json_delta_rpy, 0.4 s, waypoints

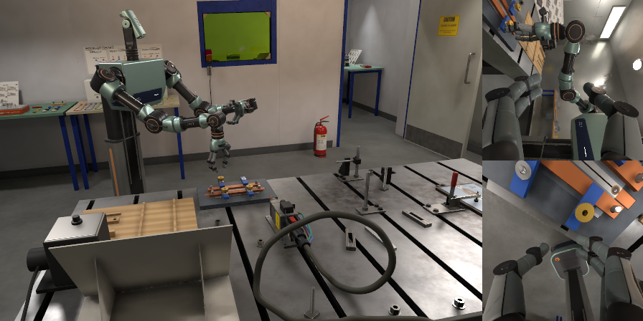R 632 -116 97, 0 0 -100, -28 -96 0, 41, tips 0 -30 145, 12 29 146, -12 29 147. L 546 144 295, -6 -100 -4, -7 -3 100, 64, tips 0 41 146, 12 -40 147, -12 -40 147. Base. Camera 1489 -1473 707, -45 83 -34, 88 47 -4

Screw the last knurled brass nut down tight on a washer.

{"right": {"position": {"x": -57.8, "y": -127.4, "z": -0.2}, "rotation": {"roll": -0.1, "pitch": -0.2, "yaw": 26.6}, "thumb": {"thumb_x": 0.0, "thumb_y": -0.1, "thumb_z": 0.0}, "index": {"index_x": 0.0, "index_y": 0.1, "index_z": -0.1}, "middle": {"middle_x": 0.0, "middle_y": -0.1, "middle_z": -0.1}}, "left": {"position": {"x": -0.7, "y": -0.1, "z": 0.5}, "rotation": {"roll": 0.1, "pitch": 0.1, "yaw": 0.0}, "thumb": {"thumb_x": 0.0, "thumb_y": -0.6, "thumb_z": -0.4}, "index": {"index_x": 0.0, "index_y": 0.3, "index_z": 0.1}, "middle": {"middle_x": 0.0, "middle_y": 0.3, "middle_z": 0.1}}, "base": {"forward": 0.2, "left": -0.2, "turn_left": 0.0}}
